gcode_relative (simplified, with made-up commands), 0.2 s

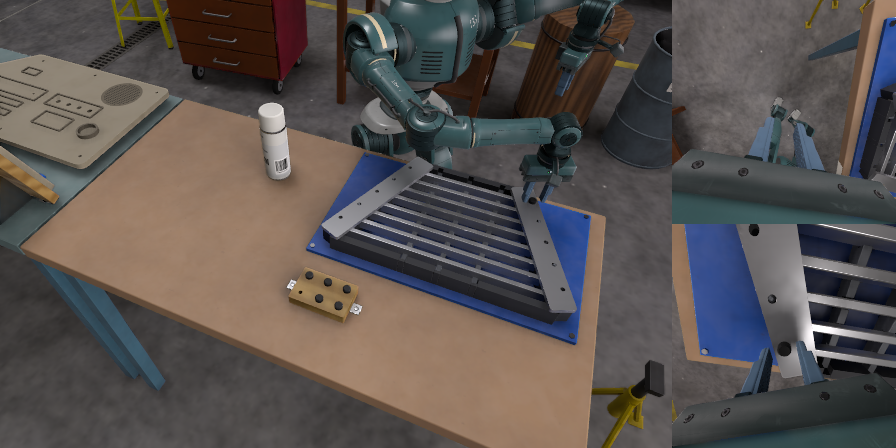R 530 3 85, 0 0 -100, -48 -88 0, 34. L 325 246 209, 0 0 -100, 38 -92 -1, 28. Base. Camera 1034 -827 936, -58 30 -75, 47 89 0

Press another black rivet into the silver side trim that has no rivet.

G4 P0
